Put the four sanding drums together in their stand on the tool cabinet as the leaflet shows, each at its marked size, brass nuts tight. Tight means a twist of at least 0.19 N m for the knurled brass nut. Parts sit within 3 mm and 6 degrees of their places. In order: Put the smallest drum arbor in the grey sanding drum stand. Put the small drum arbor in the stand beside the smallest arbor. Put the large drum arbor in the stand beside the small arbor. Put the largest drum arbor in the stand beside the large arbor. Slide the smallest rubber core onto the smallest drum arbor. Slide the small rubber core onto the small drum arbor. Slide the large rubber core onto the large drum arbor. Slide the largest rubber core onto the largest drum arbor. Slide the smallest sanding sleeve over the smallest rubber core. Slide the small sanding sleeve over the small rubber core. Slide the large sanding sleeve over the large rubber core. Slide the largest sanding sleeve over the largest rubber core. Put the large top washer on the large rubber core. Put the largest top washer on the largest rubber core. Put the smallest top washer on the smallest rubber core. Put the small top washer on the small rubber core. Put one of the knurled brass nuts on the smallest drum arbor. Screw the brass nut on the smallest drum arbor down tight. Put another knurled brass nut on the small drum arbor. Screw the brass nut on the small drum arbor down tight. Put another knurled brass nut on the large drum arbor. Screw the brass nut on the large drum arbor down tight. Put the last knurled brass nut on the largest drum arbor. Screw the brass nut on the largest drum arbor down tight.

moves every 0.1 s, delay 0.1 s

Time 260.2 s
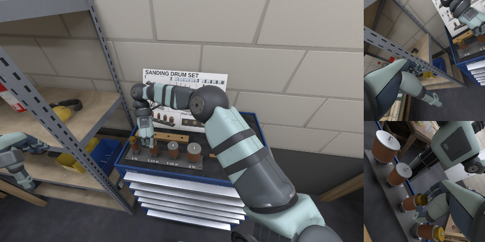C543 R469612335500600500520500402015t514519591i514559592m506537562r492534555e516549314 L421571286500600500540500409081t513510603i518411604m503411605r489410602e401522204

R501500500t500502499i500495500
Rt500499499i500498499
Rt500504498i501495497m500500498r500500498
R502500499500503500500t500508497i501492496m500500497
R502500499500522500500t500509497r500500497
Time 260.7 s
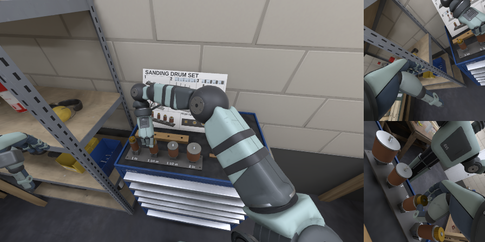C543 R469612336500600500520500402012t514521590i515555591m506537562r492534555e516549314 L421571286500600500540500409081t513510603i518411604m503411605r489410602e401523204

R502499500500541500500t501510497i502490497m500500497
R502499500500549500500m500500497r500500498
R503499500500551500500i502489496r500500498
R502499499500552500500t502510496m500500497r500500498e545481499
R502499499501551500500
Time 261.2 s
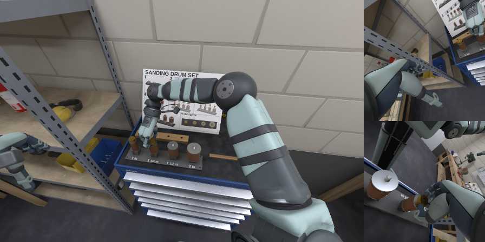C543 R469612336500600500443500418010t513522591i515554591m506537557r492534551e537539315 L421571286500600500540500409081t513510603i518411604m503411605r489410602e401522204

R502499499501551499500m500500498r500501498
R502500499500551499500m500500498r500501498e532488492
R502500498500551500500
R502500498501552500500
R502500498501552499500m500501499r500501499
